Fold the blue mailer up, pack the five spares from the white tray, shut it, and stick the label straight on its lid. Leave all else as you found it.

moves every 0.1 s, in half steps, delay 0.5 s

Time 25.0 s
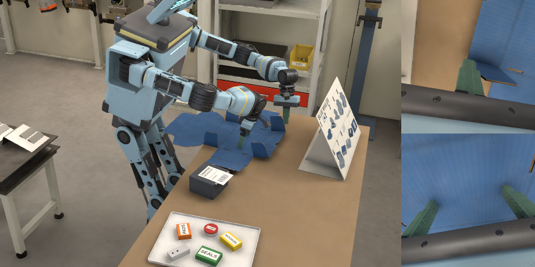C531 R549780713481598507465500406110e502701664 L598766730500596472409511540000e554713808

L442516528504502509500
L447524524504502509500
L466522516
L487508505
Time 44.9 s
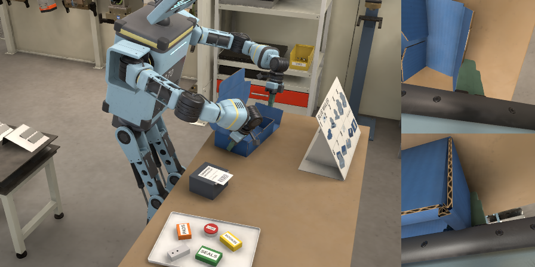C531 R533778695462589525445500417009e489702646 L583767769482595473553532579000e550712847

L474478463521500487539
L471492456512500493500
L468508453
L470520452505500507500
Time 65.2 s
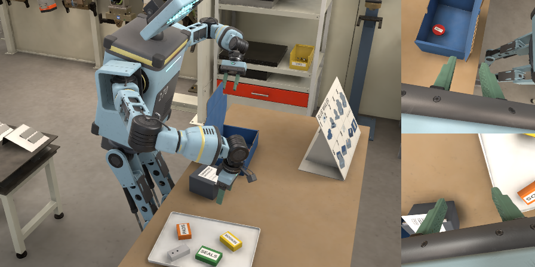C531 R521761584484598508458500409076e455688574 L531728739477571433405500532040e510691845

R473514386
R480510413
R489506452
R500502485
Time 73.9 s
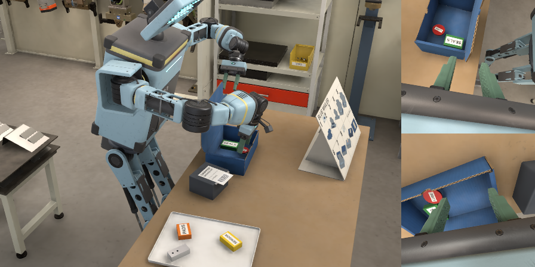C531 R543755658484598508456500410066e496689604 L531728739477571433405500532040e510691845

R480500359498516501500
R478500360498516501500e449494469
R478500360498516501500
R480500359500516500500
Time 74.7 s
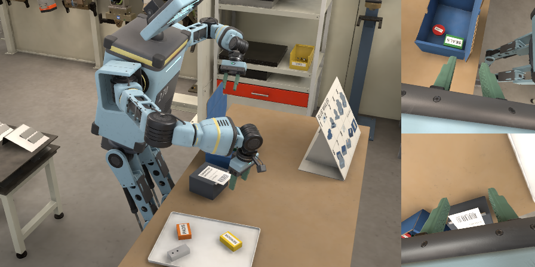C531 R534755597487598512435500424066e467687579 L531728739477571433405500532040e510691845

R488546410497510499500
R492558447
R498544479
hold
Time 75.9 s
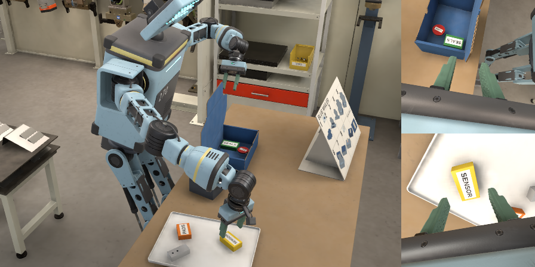C531 R527766549489599513422500437066e467696579 L531728739478571433405500532040e510691845

R501522502
R500508500
R500502500
R500500500500500500460
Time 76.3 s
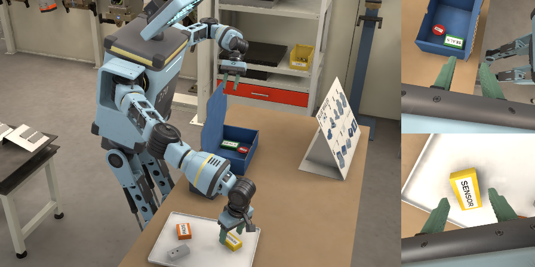C531 R527775549489599513423500436066e469700581 L531728739477571433405500532040e510691845

R500502500500500500460
R500502500500500500460
R500500500500500500460
R500498500500500500490
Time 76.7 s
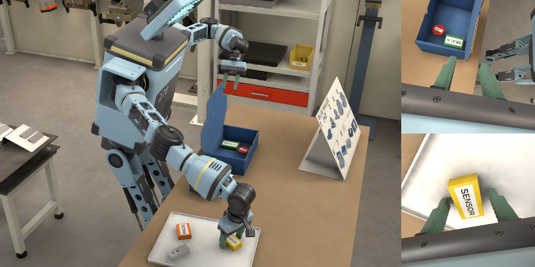C531 R527779549489598513423500436066e471703583 L531728739477571433405500532040e510691845

R500500500500500500490
R500500500500500500490
hold
hold
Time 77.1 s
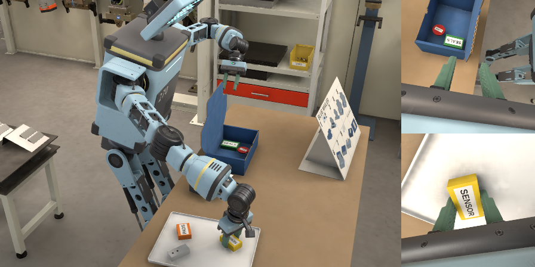C531 R527779549489598513423500436039e471703583 L531728739477571433405500532040e510691845

hold
R503466507
R506434521
R515430552e469448476
R522448586e478458483
R531460610
R534470622
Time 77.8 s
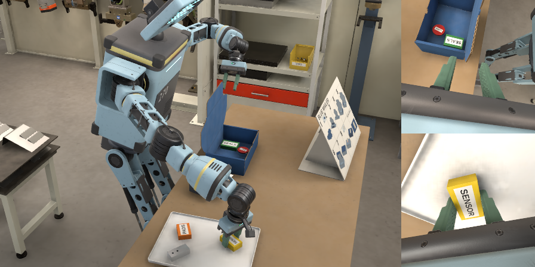C531 R527779550489598513423500436039e471703583 L531728739477571433405500532040e510691845

R534472628
R533472631
R531474630
R524478630502498499500e536484520
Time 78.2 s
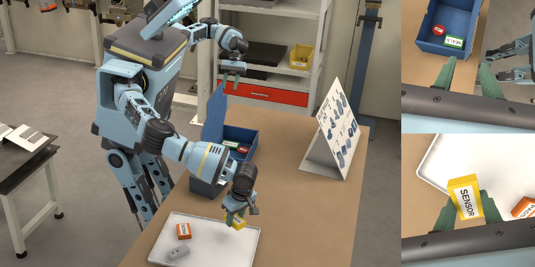C531 R531765563489599513423500436039e465693578 L531728739477571433405500532040e510691845

R508484633502488499500
R491490633500480500500
R480498633501476502500
R478498632503474501500
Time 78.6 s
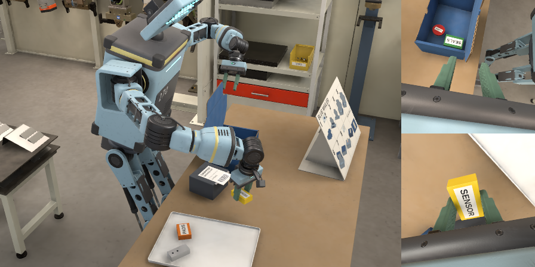C531 R538759591489599513423500436039e467690579 L531728739477571433405500532040e510691845

R475500631502474499500
R473498632502474499500e549496541
R473498632500474500500e557494550
R474498633500474500500e561498560
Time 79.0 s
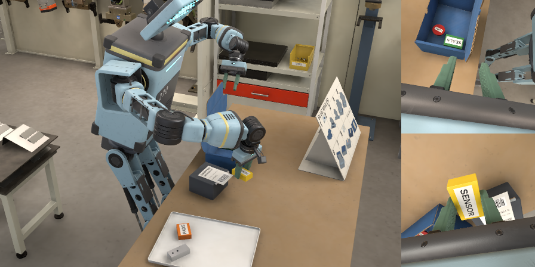C531 R539756620488599511430500429039e474687583 L531728739477571433405500532040e510691845

R474500633501474502500e563504570
R475498631503474501500e559504577
R478500612502478499500
R482498589502482499500
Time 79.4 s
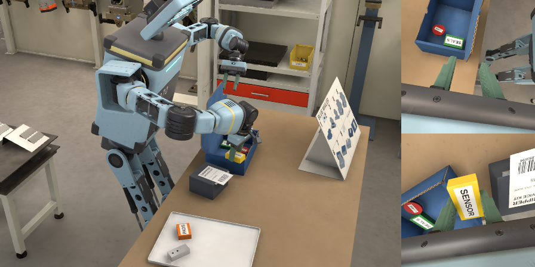C531 R533756648486599509445500416039e483687590 L531728739477571433405500532040e510691845

R489500548
R497500514
R500500500500500500500
R501500497
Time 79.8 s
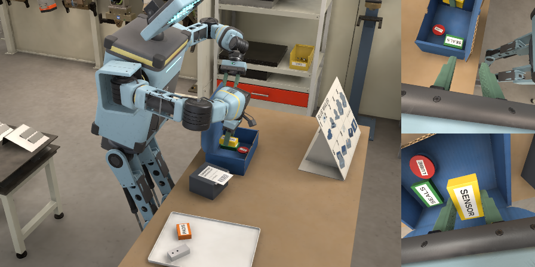C531 R528756676484598506462500407039e497687604 L531728739477571433405500532040e510691845

R499504498
R499526498
R499550498
R499568498
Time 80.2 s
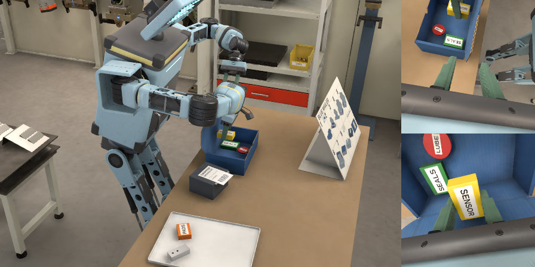C531 R526756685483598506468500405039e502688613 L531728739477571433405500532040e510691845

R499574498
R497568499
R500558500
R500540500
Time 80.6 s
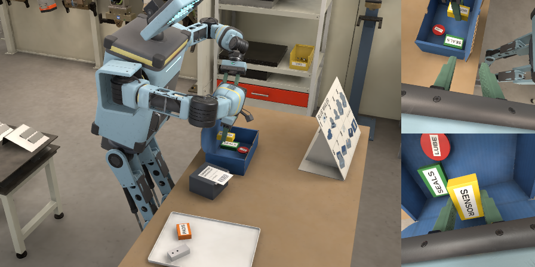C531 R526760685483598505468500405039e502689613 L531728739477571433405500532040e510691845

R500522500
R500508500
R500502500500500500513
hold
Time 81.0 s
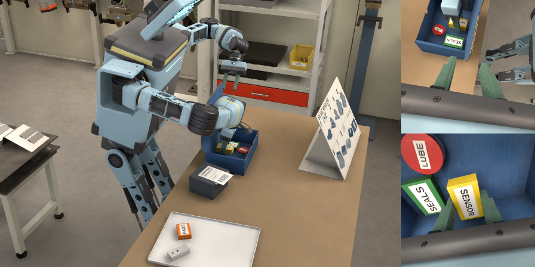C531 R526775685483598506468500405039e502698614 L531728739477571433405500532040e510691845

R500500500
hold
hold
hold
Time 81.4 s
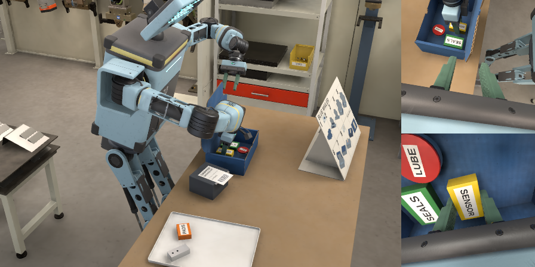C531 R526779685483598506468500405039e502701615 L531728739478571433405500532040e510691845

R504462490
R509426475
R523412443500498500500
R528420415500496500534e471444443
R524434389500492500500
R506454377500486500500
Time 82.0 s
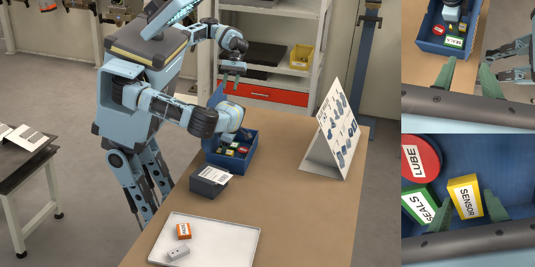C531 R526779685483598506468500405052e502701615 L531728739477571433405500532040e510691845

R482472369501484502500
R463484370500484500500
R450494371500484500500
R445498373498484501500e405490430
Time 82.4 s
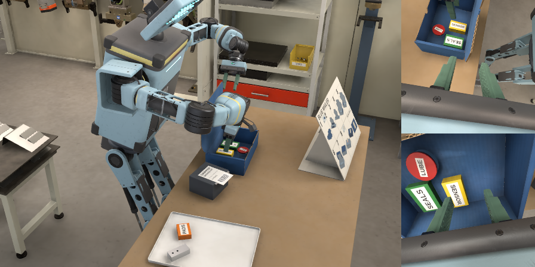C531 R530763673484599505469500405054e498691606 L531728739477571433405500532040e510691845

R444502376498484501500e403490440
R444500376498484501500e397496449
R443500374500484500500e397500458
R441500375501484502500e398500466
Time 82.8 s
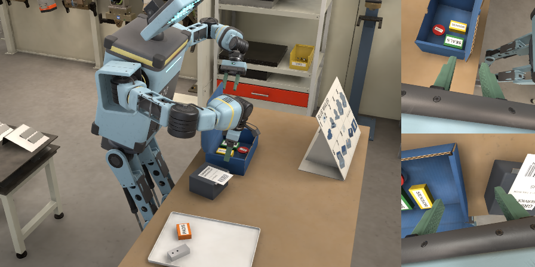C531 R527755646483599504480501402086e483686589 L531728739477571433405500532040e510691845

R442502377499484503500
R444498376498484501500
R443502374500482500500
R442504377500482500500
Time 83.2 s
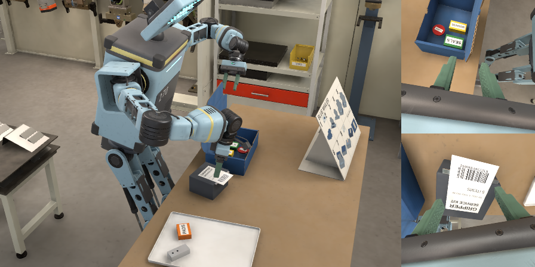C531 R515755619483599501492500400086e461685576 L531728739478571433405500532040e510691845

R444514382498484501500
R450530391498486501500
R465548424500490500500
R480556456
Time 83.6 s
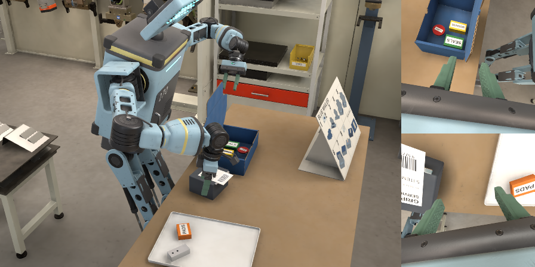C531 R502755592483598500504500400086e439686570 L531728739477571433405500532040e510691845

R493538481
hold
hold
hold
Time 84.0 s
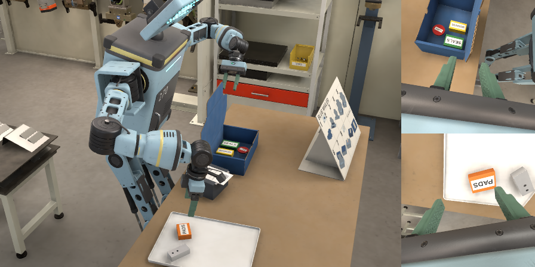C531 R490759567483598498516500401086e424688570 L531728739478571433405500532040e510691845

R497522499
R495544498
R496552500e513504499
R497546499
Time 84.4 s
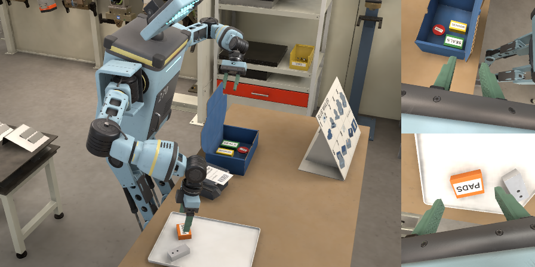C531 R488767561483598498518501402086e423689570 L531728739477571433405500532040e510691845

R500532500
R498520501
R500510500
hold
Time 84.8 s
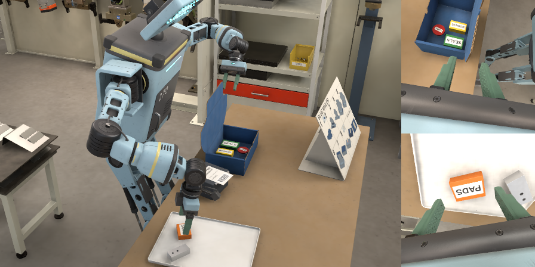C531 R487771561483598498518501402086e424690570 L531728739477571433405500532040e510691845

hold
R500500500498500501460
R500500500498500501460
R500500500500500500460
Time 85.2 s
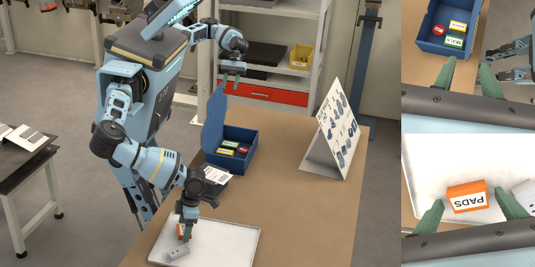C531 R487779561483598498518501402086e426691570 L531728739478571433405500532040e510691845

R500500500500500500460
R500500500500500500460
R500500500500500500490
R500500500500500500490
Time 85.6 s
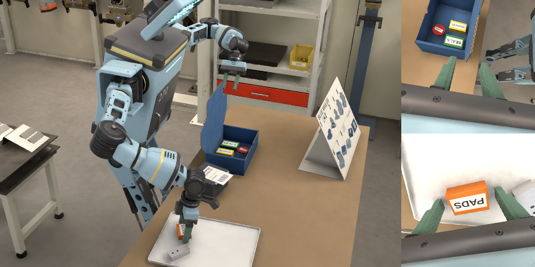C531 R487779561483598497517500402085e427691570 L531728739477571433405500532040e510691845

R500500500500500500490
hold
hold
hold
hold
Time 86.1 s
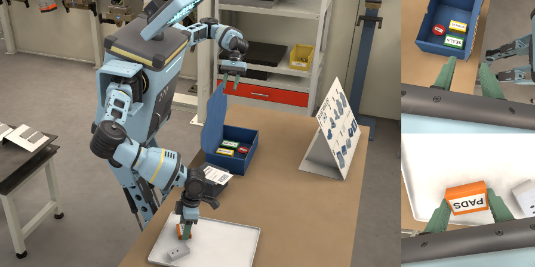C531 R487779561483598497517500402059e427691570 L531728739477571433405500532040e510691845

R501462502
R506422509
R514402529500502500500
R526408554500504500500
R542434582500510500500
R553464606501514502500e558484500
R559484619501516502500e574486502
R560496622502518499500e587490508
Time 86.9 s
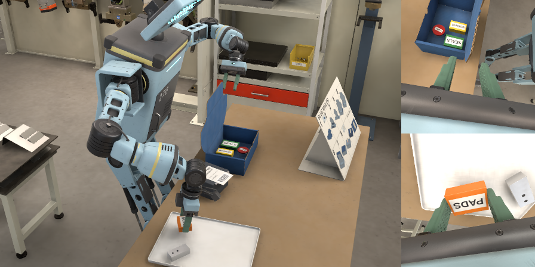C531 R488768562483599497517500401059e424690570 L531728739477571433405500532040e510691845

R559504625502518499500
R561500624502518499500
R561500624500518500500
R560502622500520500500e604498538
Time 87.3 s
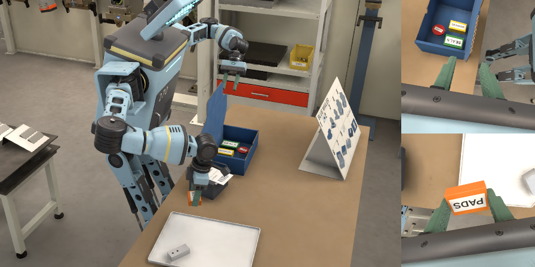C531 R497756581483598498509499400059e429687569 L531728739478571433405500532040e510691845

R557502621502518499500e603496547
R557500621502518499500
R558502623500518500500
R560500622500518500500
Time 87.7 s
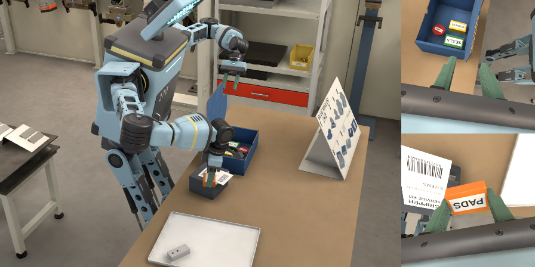C531 R510756608483598500496500400059e449685572 L531728739478571433405500532040e510691845

R558502623502518499500
R557500621501518497500e581504584
R548500603499512498500e566502579
R539500581e548502567
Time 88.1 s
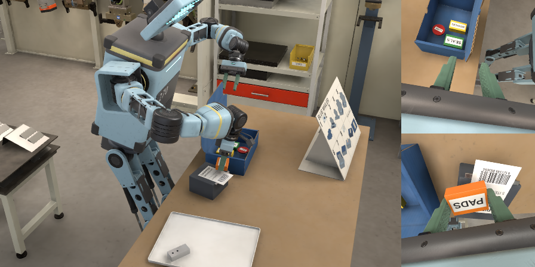C531 R523756634482598503482500402059e472685582 L531728739477571433405500532040e510691845

R522502543502502499500
R508500514
hold
hold
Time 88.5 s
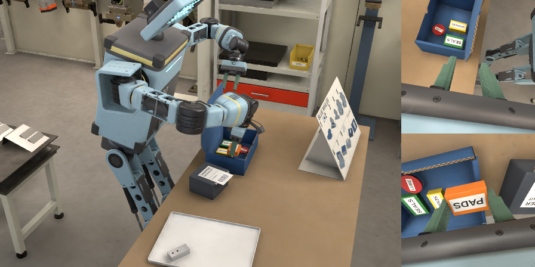C531 R535756660483598505469500405059e492687598 L531728739477571433405500532040e510691845

hold
hold
R500526500
R500554500
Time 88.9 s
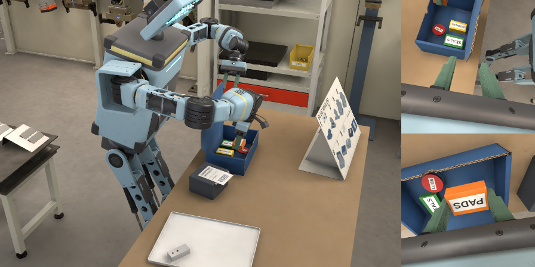C531 R539756669484598506468500405059e498688607 L531728739477571433405500532040e510691845

R500572500
R503572501
R500570500
R497560499
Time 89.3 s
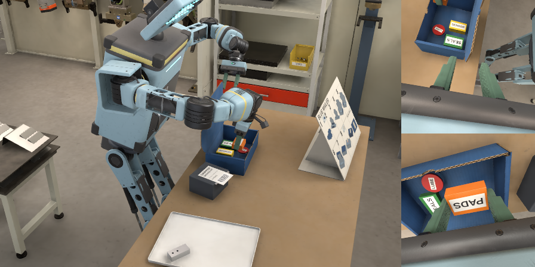C531 R539757669484599506468500405059e498688607 L531728739477571433405500532040e510691845

R498540501
R500522500
R500508500
R500504500500500500513
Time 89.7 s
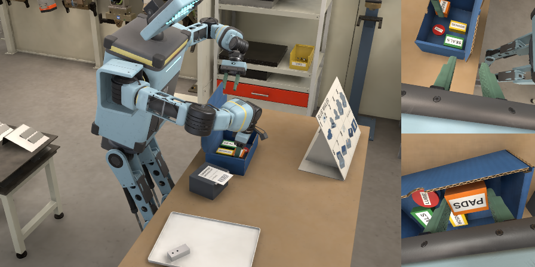C531 R540772669483598506468500405059e499695609 L531728739477571433405500532040e510691845

hold
hold
hold
hold
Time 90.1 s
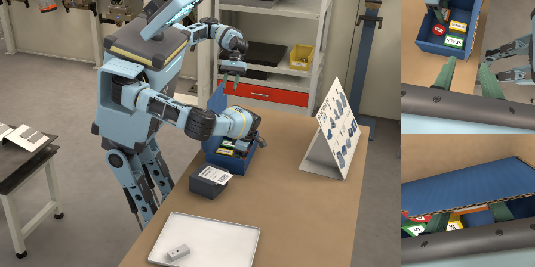C531 R539779669483598506468500405059e499700610 L531728739478571433405500532040e510691845

hold
R500460500
R501416497
R497388488
R486388471500498500484e481432464
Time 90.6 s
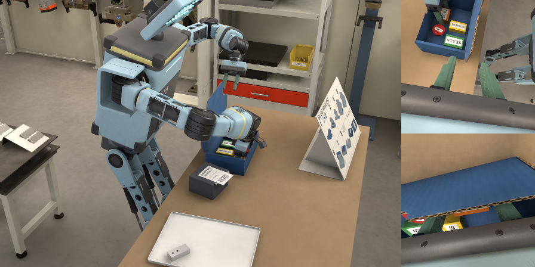C531 R539780669484598506468500405072e499701611 L531728739477571433405500532040e510691845

R475410439500490500500
R463442409501482502500
R453480388501476502500
R448504376500474500500
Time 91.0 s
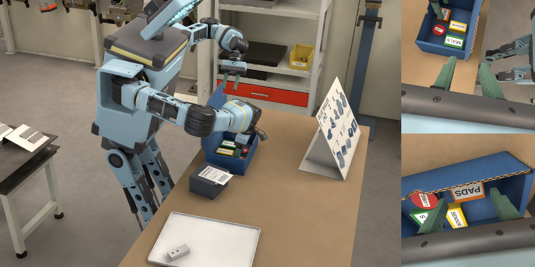C531 R539768668484599506468501405072e499696609 L531728739478571433405500532040e510691845

R447516373498474501500
R447518373499474503500e412500436
R447518373501472502500
R447516373500472500500
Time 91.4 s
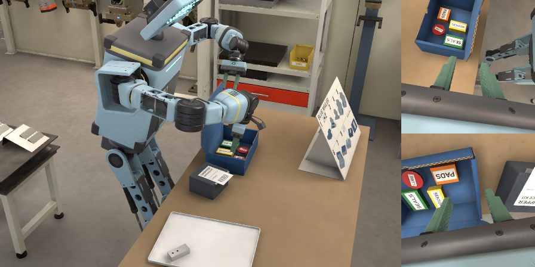C531 R533751653484599504477501403056e491685597 L531728739477571433405500532040e510691845

R445518373498474501500
R445518373498474501500
R447518373500474500500e410502474
R447516373500474500500e415500481
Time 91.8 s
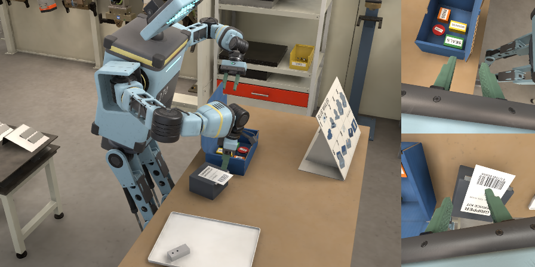C531 R521754626483598501497500400056e472685582 L531728739477571433405500532040e510691845

R447516373500474500500e421504486
R445518375500472500500
R447516373498472501500
R447516373498474501500
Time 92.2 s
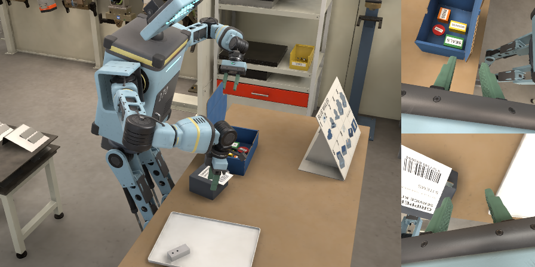C531 R510758599483599497517500401056e451687573 L531728739477571433405500532040e510691845

R447516375500474500500
R448516376500474500500
R455514393500482500500
R465512417
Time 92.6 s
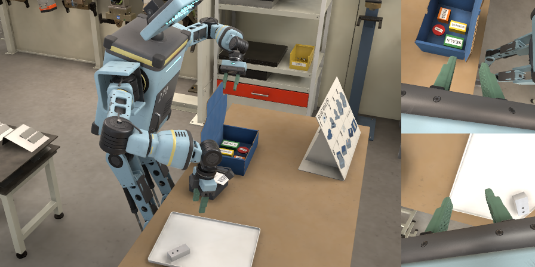C531 R498762571484599495536501407056e433687570 L531728739478571433405500532040e510691845

R481506454
hold
hold
R501500502
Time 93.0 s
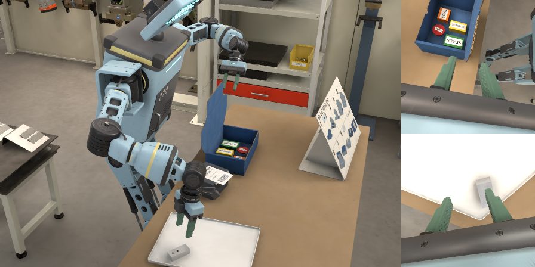C531 R487765545485599492552501415056e424689570 L531728739478571433405500532040e510691845

R500504500
R503522497498498501500
R507540495500496500500
R505550496e523504499
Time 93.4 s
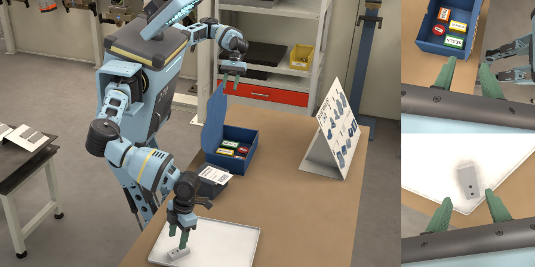C531 R483767536485599492554501416056e422690570 L531728739477571433405500532040e510691845

R501548497
R499534498
R498520501
R500508500
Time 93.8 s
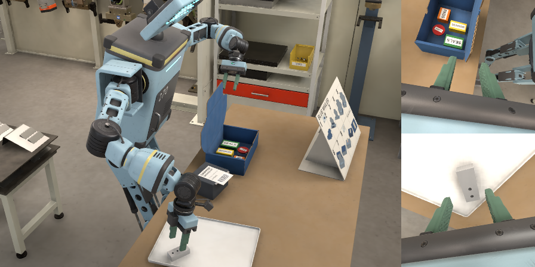C531 R484770536485598491555500416056e423690570 L531728739478571433405500532040e510691845

hold
hold
R500500500498500501460
R500500500498500501460
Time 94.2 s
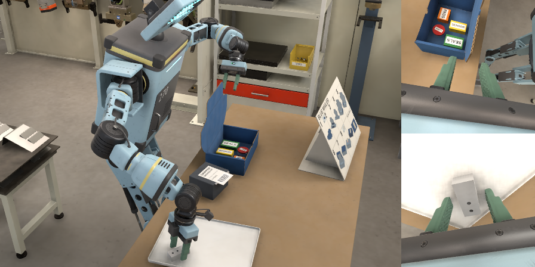C531 R484778535485599491555501417056e428691570 L531728739477571433405500532040e510691845

R500500500500500500460
R500500500500500500468
hold
hold
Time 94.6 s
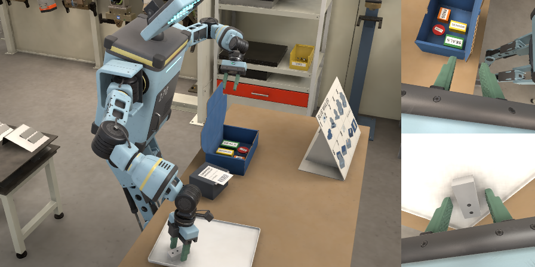C531 R484779535485599491555501417054e428692570 L531728739477571433405500532040e510691845

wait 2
R501460504
R504420511
R512398534502500499500
R517406564502504499500
R528432596500514500500
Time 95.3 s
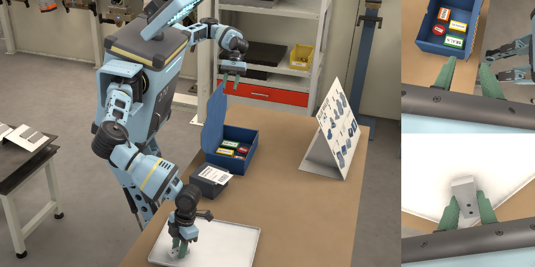C531 R484779535485598490555500417030e428692570 L531728739477571433405500532040e510691845

R533466620501524502500
R539488635501528502500
R538498638501530502500e540490499
R539500640500530500500e554490500
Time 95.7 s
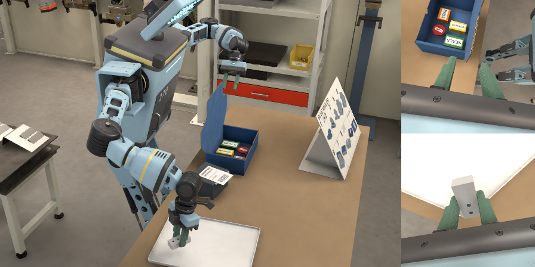C531 R485765538486599491555500417030e423689570 L531728739477571433405500532040e510691845

R537500636500530500500e561492501
R536504638503530501500e573496505
R539500640502530499500e582496510
R538500638500530500500e588496516
